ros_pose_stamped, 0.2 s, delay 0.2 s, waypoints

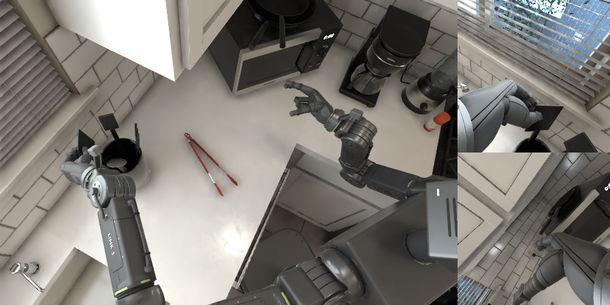R 490 17 363, 46 89 2, 89 -46 -9, 81, tips 13 -11 103, 20 89 104, 5 90 105, -9 33 56, -18 33 50. L 601 557 298, 82 -25 -51, -20 -97 17, 0, tips 13 -33 104, 21 -44 105, 5 -46 105, -8 -35 48, -18 -35 43. Camera 205 422 965, 32 -27 -91, -46 -88 10
right_pose: {position: {x: 0.4899, y: 0.0168, z: 0.3632}, orientation: {x: -0.614, y: -0.336, z: -0.592, w: 0.399}}
right_gripper: {position: 0.0806}
right_thumb: {thumb_x: 0.0126, thumb_y: -0.0106, thumb_z: 0.1032}
right_index: {index_x: 0.0198, index_y: 0.0889, index_z: 0.1043}
right_middle: {middle_x: 0.0052, middle_y: 0.0896, middle_z: 0.1053}
right_ring: {ring_x: -0.0086, ring_y: 0.0334, ring_z: 0.0556}
right_little: {little_x: -0.0182, little_y: 0.0333, little_z: 0.0503}
left_pose: {position: {x: 0.6008, y: 0.5569, z: 0.2977}, orientation: {x: 0.868, y: -0.046, z: 0.480, w: 0.121}}
left_gripper: {position: 0.0000}
left_thumb: {thumb_x: 0.0127, thumb_y: -0.0334, thumb_z: 0.1040}
left_index: {index_x: 0.0206, index_y: -0.0444, index_z: 0.1053}
left_middle: {middle_x: 0.0050, middle_y: -0.0455, middle_z: 0.1051}
left_ring: {ring_x: -0.0080, ring_y: -0.0346, ring_z: 0.0481}
left_little: {little_x: -0.0181, little_y: -0.0345, little_z: 0.0432}

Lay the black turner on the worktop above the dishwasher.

right_pose: {position: {x: 0.4897, y: 0.0170, z: 0.3630}, orientation: {x: -0.614, y: -0.336, z: -0.593, w: 0.399}}
right_thumb: {thumb_x: 0.0125, thumb_y: -0.0103, thumb_z: 0.1033}
right_index: {index_x: 0.0199, index_y: 0.0890, index_z: 0.1043}
right_middle: {middle_x: 0.0048, middle_y: 0.0896, middle_z: 0.1053}
right_ring: {ring_x: -0.0086, ring_y: 0.0334, ring_z: 0.0562}
right_little: {little_x: -0.0180, little_y: 0.0333, little_z: 0.0503}
left_pose: {position: {x: 0.6012, y: 0.5600, z: 0.3176}, orientation: {x: 0.869, y: -0.041, z: 0.478, w: 0.121}}
left_gripper: {position: 0.0001}
left_thumb: {thumb_x: 0.0154, thumb_y: -0.0496, thumb_z: 0.0977}
left_index: {index_x: 0.0180, index_y: -0.0354, index_z: 0.1015}
left_middle: {middle_x: 0.0044, middle_y: -0.0382, middle_z: 0.1010}
left_ring: {ring_x: -0.0081, ring_y: -0.0347, ring_z: 0.0479}
left_little: {little_x: -0.0179, little_y: -0.0347, little_z: 0.0428}
